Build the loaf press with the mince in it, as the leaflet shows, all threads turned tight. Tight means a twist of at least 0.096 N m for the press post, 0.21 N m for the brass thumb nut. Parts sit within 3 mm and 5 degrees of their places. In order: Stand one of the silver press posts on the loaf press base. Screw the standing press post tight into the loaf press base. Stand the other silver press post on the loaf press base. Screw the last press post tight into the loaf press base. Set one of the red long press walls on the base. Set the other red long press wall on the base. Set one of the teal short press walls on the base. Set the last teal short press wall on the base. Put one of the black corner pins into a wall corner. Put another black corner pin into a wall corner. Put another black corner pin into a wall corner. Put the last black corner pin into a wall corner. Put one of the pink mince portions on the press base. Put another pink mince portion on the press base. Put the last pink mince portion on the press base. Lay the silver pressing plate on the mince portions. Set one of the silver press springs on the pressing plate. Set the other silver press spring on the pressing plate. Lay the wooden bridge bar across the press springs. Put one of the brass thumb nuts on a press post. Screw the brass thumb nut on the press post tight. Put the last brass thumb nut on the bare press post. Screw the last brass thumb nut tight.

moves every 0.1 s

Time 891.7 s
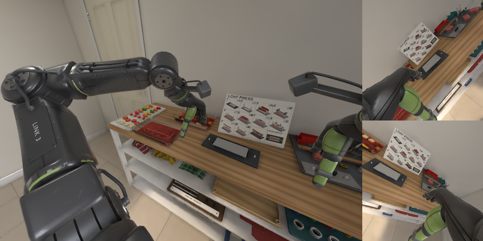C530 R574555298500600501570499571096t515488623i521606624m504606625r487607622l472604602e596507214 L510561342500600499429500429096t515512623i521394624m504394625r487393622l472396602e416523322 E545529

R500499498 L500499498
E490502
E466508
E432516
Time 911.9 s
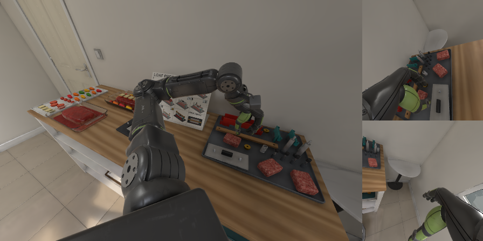C538 R585537184501600500594499533096t515488623i521606624m504606625r487607622l472604602e559533115 L558579335498600497401498485030t515476624i524431626m507430625r490460566l479461559e467552360 E571537

L506501490503505502500e505472497
L502501494503503502500e501473495
L499500499503501503500e498473494
L497500504503499503500e496475493
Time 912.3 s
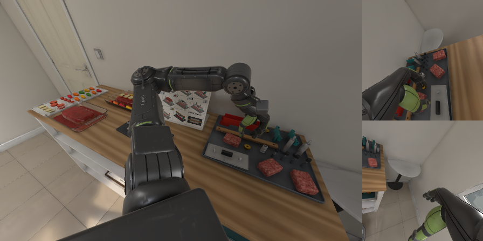C538 R585537184501600500594499533096t515488623i521606624m504606625r487607622l472604602e559533115 L559580333494600501401494489030t515476624i524431626m507430625r490460566l479461559e468540359 E571537

L495499508503498502500e492476491
L492498511503496501500e488477489
L489498514502495501500e485478487
L487497516502494501500e483479486
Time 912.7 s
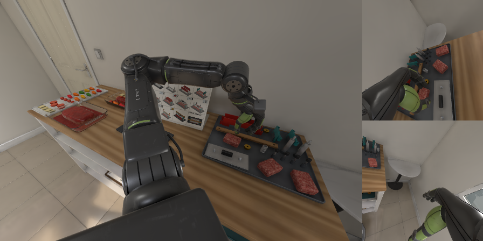C538 R585537184501600500594499533096t515488623i521606624m504606625r487607622l472604602e559533115 L557579337492600505401493485030t515476624i524431626m507430625r490460566l479461559e463530354 E571537

L486496518502492500500e482481485
L485496519501491499500e481485485
L484497519500491499500e479488485
L483496519500492498500e480490485
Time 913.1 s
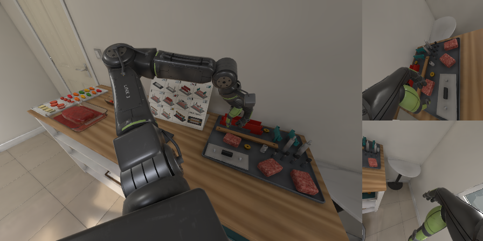C538 R585537184501600500594499533096t515488623i521606624m504606625r487607622l472604602e559533115 L550578345492600505404494472030t515476624i524431626m507430625r490460566l479461559e455524348 E571537

L483496518500492498500e480492485
L483496517499491498500e481493485
L484497515499492498500e482497487
L485497513499493497500e483499488
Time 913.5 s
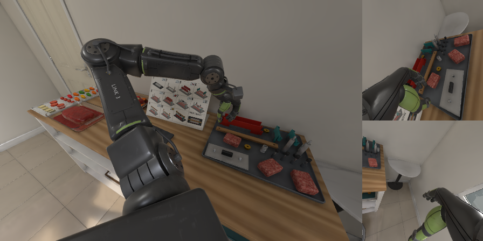C538 R585537184501600500594499533096t515488623i521606624m504606625r487607622l472604602e559533115 L543577353495600503408497460030t515476624i524431626m507430625r490460566l479461559e447521341 E571537

L487498511499494497500
L489499509499494498500
L491499508499495499500
L493499506499497499500
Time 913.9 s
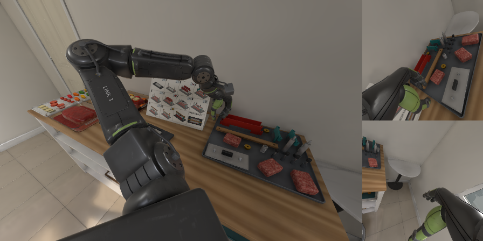C538 R585537184501600500594499533096t515488623i521606624m504606625r487607622l472604602e559533115 L538576356499600501412499453030t515476624i524431626m507430625r490460566l479461559e441521337 E571537

L496499503500498499500
hold
L500499500500500500500
hold
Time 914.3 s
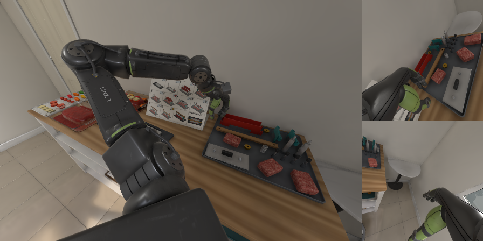C538 R585537184501600500594499533096t515488623i521606624m504606625r487607622l472604602e559533115 L536576357500600500413500451030t515476624i524431626m507430625r490460566l479461559e440521336 E571537

hold
L501500500
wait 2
L502500500
hold
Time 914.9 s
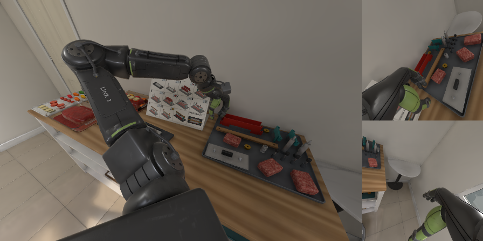C538 R585537184501600500594499533096t515488623i521606624m504606625r487607622l472604602e559533115 L536576358500600500413500451030t515476624i524431626m507430625r490460566l479461559e440522337 E571537

hold
hold
L514501498
L528504497500501500500
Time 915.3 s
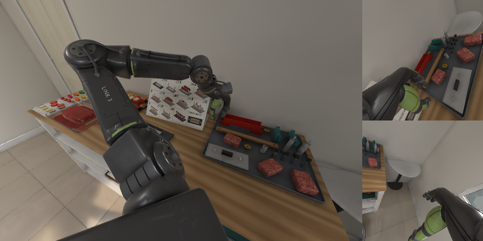C538 R585537184501600500594499533096t515488623i521606624m504606625r487607622l472604602e559533115 L539576357500600500413500451030t515476624i524431626m507430625r490460566l479461559e442521338 E571537

L539507497500503500500
L546507496500503500500
L547507496500503500500e544512527
L545507496e544504519
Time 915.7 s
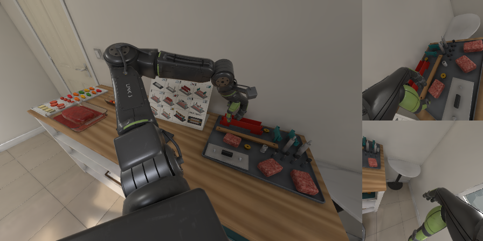C538 R585537184501600500594499533096t515488623i521606624m504606625r487607622l472604602e559533115 L557579356499600500411500455030t515476624i524431626m507430625r490460566l479461559e459525350 E571537

L543506496500502499500e544489508
L549506495500503499500e552477499
L557507494500504499500
L561509493500504499500
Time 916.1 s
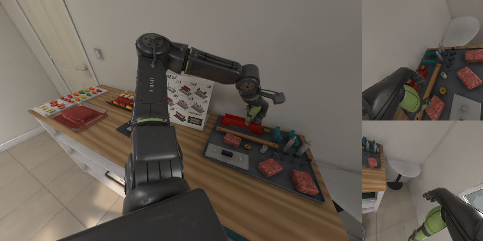C538 R585537184501600500594499533096t515488623i521606624m504606625r487607622l472604602e559533115 L578583355499600500409499458030t515476624i524431626m507430625r490460566l479461559e482518351 E571537

L562509493501504499500
L562509493501504499500e563502490
L562508494500504499500e559513492
L559508495500504499500e556517489
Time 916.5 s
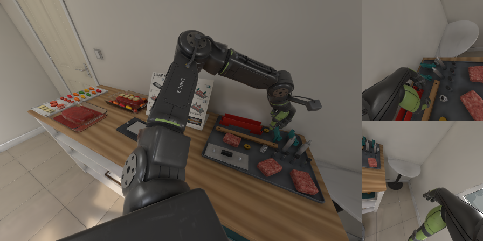C538 R585537184501600500594499533096t515488623i521606624m504606625r487607622l472604602e558533115 L604587352499600499407499463030t515476624i524431626m507430625r490460566l479461559e508518348 E571537

L558507495501504499500e555518484
L550506494501503499500e547519484
L540504495501502499500e535524490
L523501497e520520497
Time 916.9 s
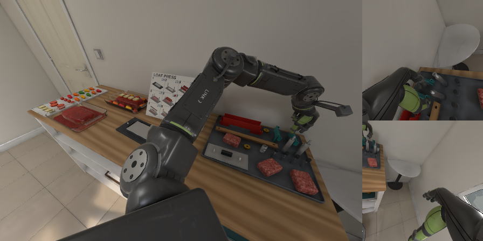C538 R585537184500600500594499533096t515488623i521606624m504606625r487607622l472604602e558533115 L626590350499600500406499467030t515476624i524431626m507430625r490460566l479461559e528528342 E571537

L507499500
hold
hold
hold
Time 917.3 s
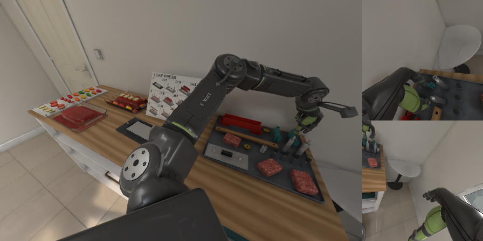C538 R584537184501600500594499533096t515488623i521606624m504606625r487607622l472604602e558533114 L628591350500600500406500467030t515476624i524431626m507430625r490460566l479461559e530530342 E571537

hold
hold
L498499500
hold
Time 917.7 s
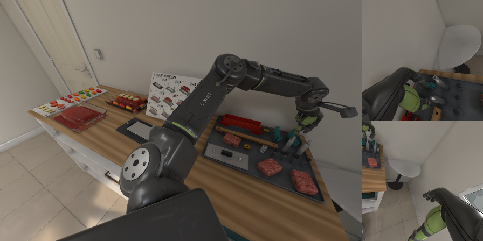C538 R585537184500600500594499533096t515488623i521606624m504606625r487607622l472604602e558533115 L628591350500600500406500467030t515476624i524431626m507430625r490460566l479461559e529530342 E571537

L498498500
hold
hold
L494506494499501500500
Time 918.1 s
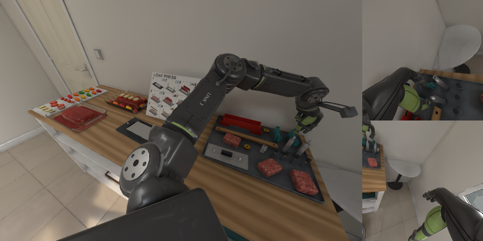C538 R585537184500600500594499533096t515488623i521606624m504606625r487607622l472604602e558533115 L627591350500600500405500467030t515476624i524431626m507430625r490460566l479461559e529530342 E571537

L490515490499502499500
L492522493
L496525498500501500500t500495500i500506500m500505500
L498525499
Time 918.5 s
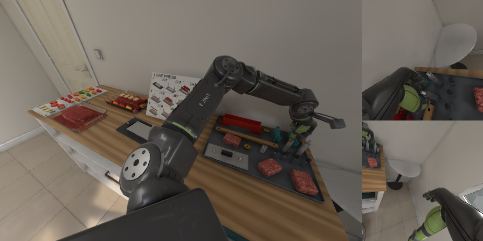C538 R585537184501600500594499533096t515488623i521606624m504606625r487607622l472604602e558533115 L625600348500600500405500469025t515473624i524434626m507433626r490460566l479461559e528531344 E571537

L499521499t500495500i500506500m500506500
L499512499t500495500i500506500m500506500
L499503500i500506500m500506500
Lt500496500i500507500m500506500
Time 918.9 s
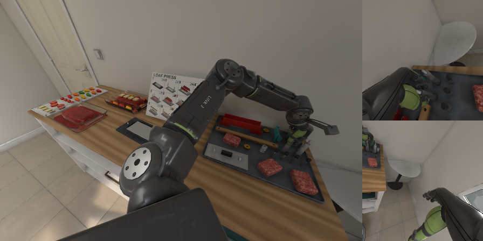C538 R585537184500600500594500533096t515488623i521606624m504606625r487607622l472604602e558533115 L625605347500600500405500469013t515469625i524441626m507439626r490460566l479461559e529533344 E571537

Lt499500500i500507500m499501500
Li500507499
Lt500494498i499503498m499504498
Lt501487496i499503497m500508497r500500498l500499498
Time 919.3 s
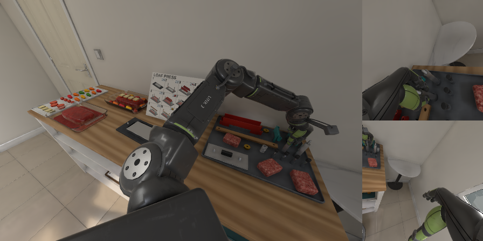C538 R585537184500600500594499533096t515488623i521606624m504606625r487607622l472604602e558533115 L625605347500600500405500469008t515468624i523449624m506440626r490460566l479461559e529533344 E571537

Lt502482494i498504497m500510495r500500497l501500497
L498497500i499505498m500511495r500500497l501499497
L498490500t500484495r500500497l501499498
L498480501500499500500t499490497i500501500m499509497r500500497l500500498
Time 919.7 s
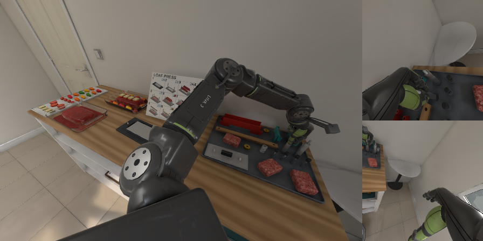C538 R585537184500600500594500533096t515488623i521606624m504606625r487607622l472604602e558533114 L625603347500600500405500469006t516466624i523450624m507440626r490460562l479460556e529533344 E571537

L493472502500497500500r500500497l500500498
L485468505500494500500t499489497i499501500r500500497l500500498
L469472512500488500500t499487496i499503499m500510495r500499497l500499498
L455479519500482500500t500486495i499504498m500511494l500499498
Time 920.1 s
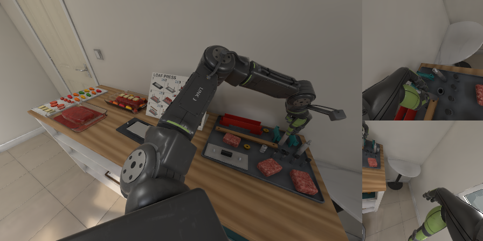C538 R584537184500600500594500533096t515488623i521606624m504606625r487607622l472604602e558533115 L616592351500600500410500457006t516466624i523449624m506440626r490460559l478459553e521525345 E571537

L446486523500479500500t500485495m500512494r500499498l500499498
L444491524500477500500r500499498l500499498
L443494524500477500500t499485495
L443495523501477501500
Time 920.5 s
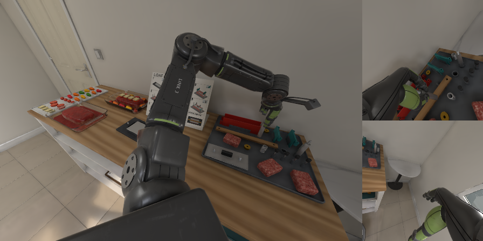C538 R585537184500600500594499533096t515488623i521606624m504606625r487607622l472604602e558533115 L592588361501600500429501430005t516465624i523450623m507440626r490459557l478458551e503519349 E571537

L442496523501476501500r499499499
L442497523500476501500
L443498524500477501500
L443498524500477501500
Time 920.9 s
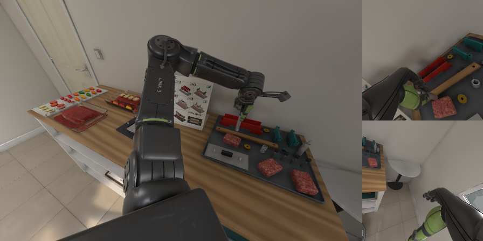C538 R585537184500600500594500533096t515488623i521606624m504606625r487607622l472604602e558533115 L568587371500600501457501410005t516465624i523450623m507440626r490458556l478458551e485520352 E571537

L442499524500476501500
L442500524501476502500
L442500524501476502500
L442500524500476501500e463517498
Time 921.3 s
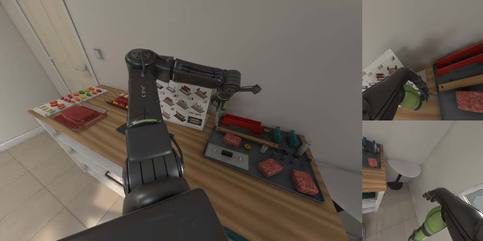C538 R585537184500600500594499533096t515488623i521606624m504606625r487607622l472604602e559533114 L547588379500600501487501401005t516465624i523450623m507440626r490458556l478458551e467528354 E571537

L442500523500477501500e466506492
L442500523501477502500e471493486
L442499523501476502500e476486483
L442500523500476502500e479484482
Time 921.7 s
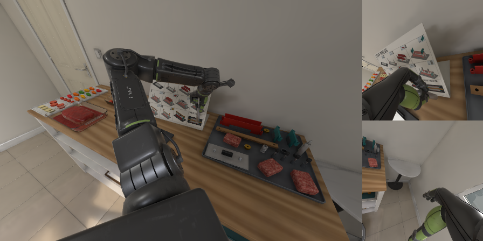C538 R585537184501600500594499533096t515488623i521606624m504606625r487607622l472604602e559533115 L520588390499600500525500403005t516465624i523450623m507440626r490458556l478458551e454527349 E571537

L441500524500476501500t499485495i499502500r500499500
L442501524500476501500
L444500523500477501500
L447500522500479502500
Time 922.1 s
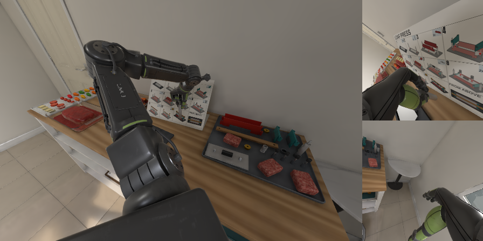C538 R585537184501600500594499533096t515488623i521606624m504606625r487607622l472604602e559533115 L496589400499600499556500417006t515465624i523450624m507440626r490457556l478458551e447522342 E571537

L457500518501482502500
L468500513501486501500
L483499506
L495499501500498501500t498491497i500500499m499510495
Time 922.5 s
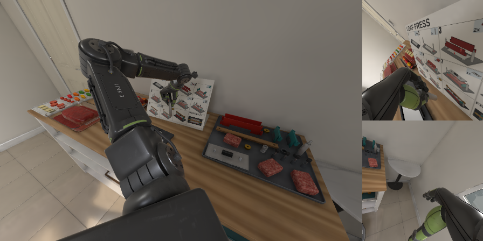C538 R585537184501600500594499533096t515488623i521606624m504606625r487607622l472604602e559533114 L484590405498600499569500427006t515465624i522450624m507440626r490457556l478458551e445521340 E571537

hold
hold
Lm500510496
hold
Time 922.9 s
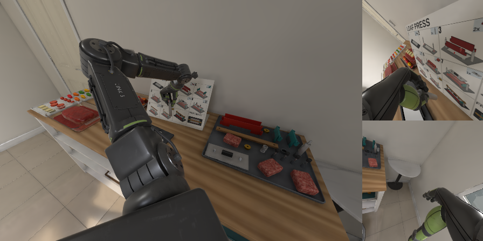C538 R585537184501600500594499533096t515488623i521606624m504606625r487607622l472604602e559533114 L484590405497600499569501428006t515466624i523449623m506440626r490457556l478458551e445521340 E571537

hold
L502499499
hold
hold
hold
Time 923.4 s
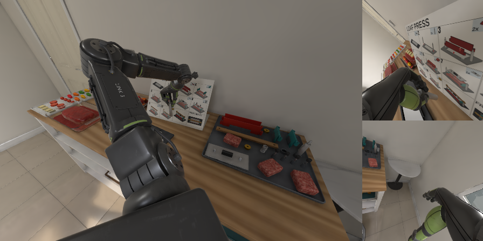C538 R585537184501600500594499533096t515488623i521606624m504606625r487607622l472604602e559533114 L484590405497600499569501428006t514466624i523449623m507439626r490457556l478458551e445521340 E571537

L501498500 B498502505
Li500500501m499511495 B491509518
L500499500 B481518536
B472526552
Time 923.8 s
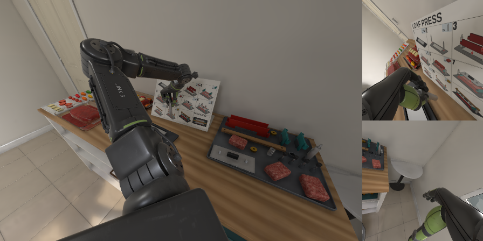C537 R585538184500600501594500533096t515488623i521606624m504606625r487607622l472604602e556533116 L484589405496600499569502428007t514466624i523449624m507440626r490457556l478458551e443521341 E571537

Lt500489497 B468530560
Lt500487496i500501499m499512494 B468529559
Lt500486496i500502499m498513494 B473525551
Lt501485495 B481518537
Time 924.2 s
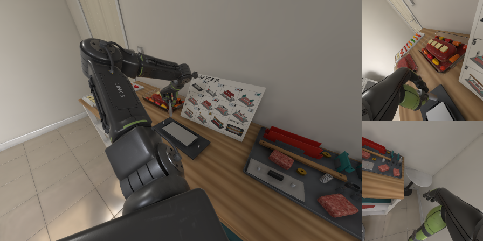C538 R585536184501600500594499533096t515488623i521606624m504606625r487607622l472604602e561533115 L485591404498600498569500428006t515466624i523450624m507440626r490457556l478458551e443521339 E571537

B491508518
Lt500486495
hold
hold
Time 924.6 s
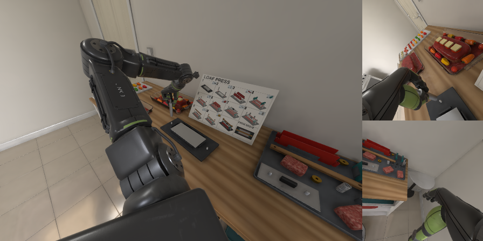C538 R586537184500600501594500533096t515488623i521606624m504606625r487607622l472604602e559534115 L485589404497600499569501427005t515465624i523450624m505440626r490457556l478458551e446521341 E571537

hold
hold
hold
Lm501514493
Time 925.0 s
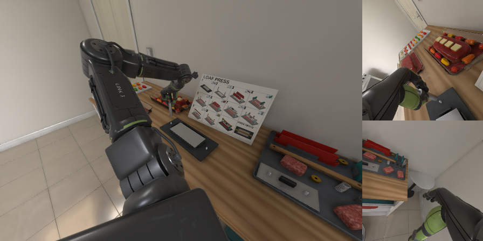C538 R585537184501600500594499533096t515488623i521606624m504606625r487607622l472604602e559533114 L484590405497600499569501427005t516465624i523450624m505440626r490457556l478458551e446521340 E571537

hold
hold
L503503499
L504508500
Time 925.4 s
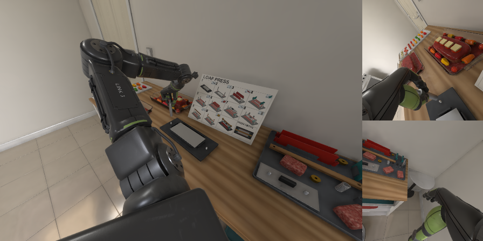C538 R585537184501600500594499533096t515488623i521606624m504606625r487607622l472604602e559533115 L485590405497600499569501428005t515465624i523451624m508440626r490457556l478458551e446521341 E571537

L504507500
hold
hold
hold
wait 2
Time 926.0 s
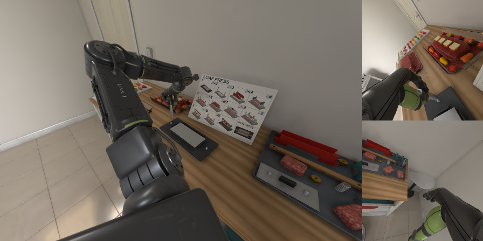C538 R585537184501600500594499533096t515488623i521606624m504606625r487607622l472604602e559533115 L486592405497600499569501428005t515465624i523451624m508440626r490457556l478458551e446522342 E571537

L500498500
hold
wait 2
L500500499
L500502498
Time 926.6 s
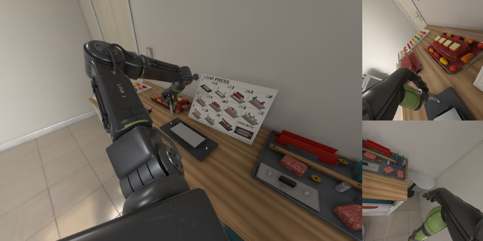C538 R585537184501600500594499533096t515488623i521606624m504606625r487607622l472604602e559533114 L485592405497600499569501428005t515465624i523451624m508440626r490457556l478458551e446522341 E571537

L499503497499500501500
L499504496
L499504496499500502500i500499500m498514493
L499503497
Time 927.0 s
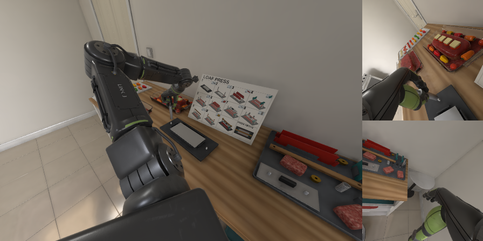C538 R585537184501600500594499533096t515488623i521606624m504606625r487607622l472604602e559533114 L485594404496600498569501427005t515465624i523451624m507440626r490457556l478458551e446522342 E571537

L499504498
L500504498
L501504499
L501505499
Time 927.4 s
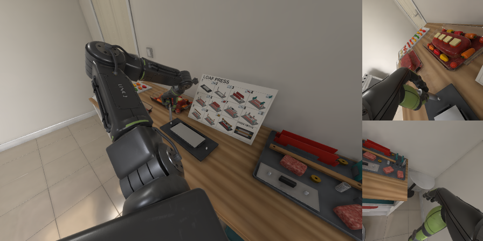C538 R585537184501600500594499533096t515488623i521606624m504606625r487607622l472604602e559533115 L484596403495600497569501427005t515465624i523450624m507440626r490457556l478458551e446523342 E571537

L501505499t498492498i500498501m499512494
L501505499
L501504500
L501504500t499490497m499511495
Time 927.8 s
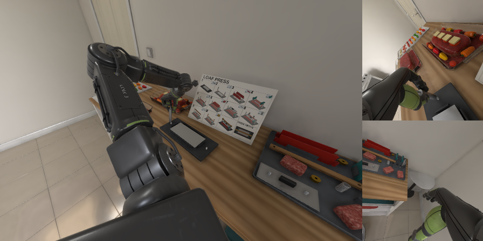C538 R585537184501600500594499533096t515488623i521606624m504606625r487607622l472604602e559533114 L484599403495600497569501428008t515467625i523448624m506441625r490457556l478458551e447524343 E571537

L500505499t499493498i500501500m499508497
L500505499m500507497
L501504499
L501505499
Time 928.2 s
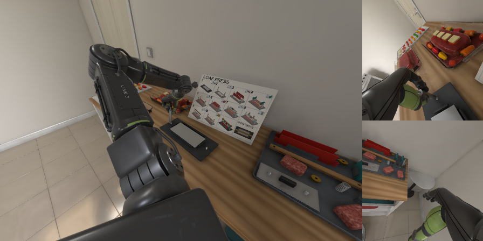C538 R585537184501600500594499533096t515488623i521606624m504606625r487607622l472604602e559533115 L484601403495600498569502428007t515467624i523449625m507441625r490457556l478458551e447524343 E571537

L501507499t499491497i500501499m499508497
L501499500500500500500t499489497i500502499m499508497
Lt499487496m499508497
Lm500509496
